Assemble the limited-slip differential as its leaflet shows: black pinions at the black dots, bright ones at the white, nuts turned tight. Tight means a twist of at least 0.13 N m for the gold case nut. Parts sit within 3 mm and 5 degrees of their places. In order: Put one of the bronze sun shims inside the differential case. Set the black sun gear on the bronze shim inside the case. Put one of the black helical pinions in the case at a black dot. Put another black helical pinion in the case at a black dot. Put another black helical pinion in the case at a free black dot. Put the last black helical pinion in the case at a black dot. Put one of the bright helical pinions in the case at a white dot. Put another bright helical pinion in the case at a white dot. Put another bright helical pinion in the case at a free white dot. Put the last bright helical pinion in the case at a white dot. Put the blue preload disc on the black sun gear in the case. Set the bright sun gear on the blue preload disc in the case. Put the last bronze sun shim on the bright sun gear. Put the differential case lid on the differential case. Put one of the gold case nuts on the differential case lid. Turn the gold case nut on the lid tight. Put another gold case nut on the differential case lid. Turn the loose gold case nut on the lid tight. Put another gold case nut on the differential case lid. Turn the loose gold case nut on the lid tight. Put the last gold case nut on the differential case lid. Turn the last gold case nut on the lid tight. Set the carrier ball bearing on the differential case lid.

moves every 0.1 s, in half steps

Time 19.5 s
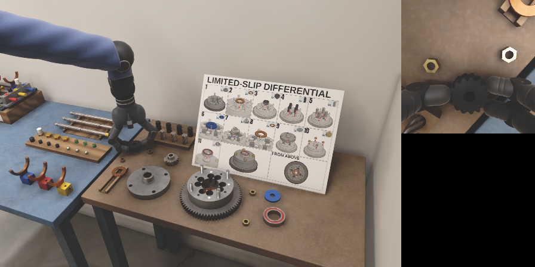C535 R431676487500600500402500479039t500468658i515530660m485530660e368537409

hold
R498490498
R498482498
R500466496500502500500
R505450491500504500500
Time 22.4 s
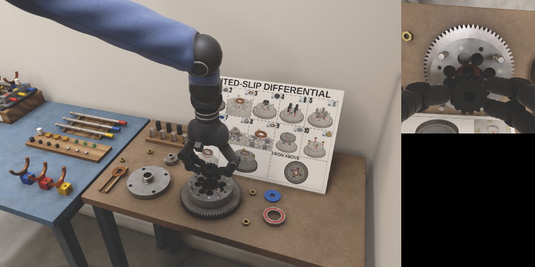C535 R497656426500600500407500537039t500468658i515530660m485530660e401515405

R498544498
R498540496
R500530496
R498520496
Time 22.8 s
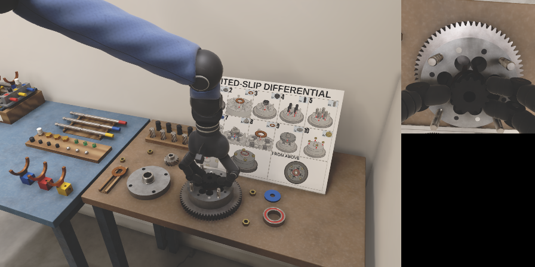C535 R497664426500600500407500537039t500468658i515530660m485530660e403521408

R498512498
R498504498
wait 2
Rt500506498i500495498m500495498
Rt500502499i500498499m500498499
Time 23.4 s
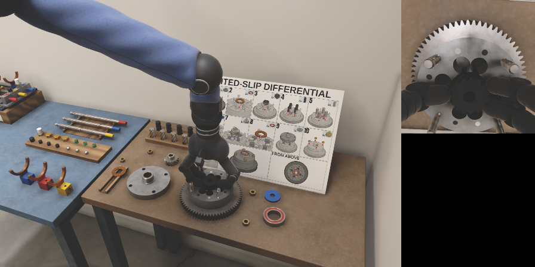C535 R497667426500600500407500537039t500468658i515530660m485530660e403522409

Rt500499500i500501500m500501500
Rt500498500i500502500m500502500
Rt500497500i500504500m500504500
Rt500497500
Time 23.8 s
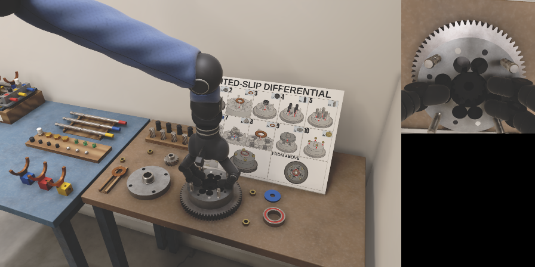C535 R497666426500600500407500537042t500467659i515531660m485531660e403522409

hold
R500498498
R500496498
R500486498
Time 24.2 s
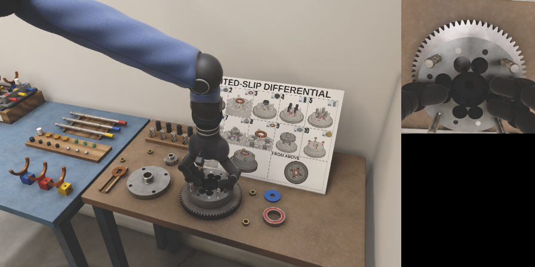C535 R497666426500600500407500537048t500464659i515534660m485534660e403522409

R498470496
R498448496
R498432498
R498438498
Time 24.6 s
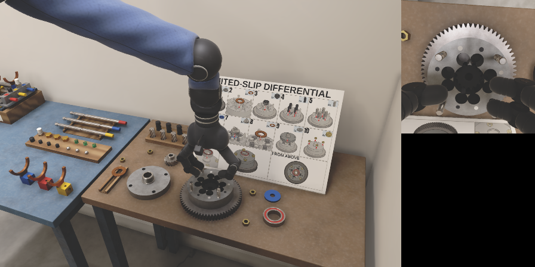C535 R497656426500600500407500537048t500464659i515534660m485534660e401517406

R500454498
R500476498
hold
hold
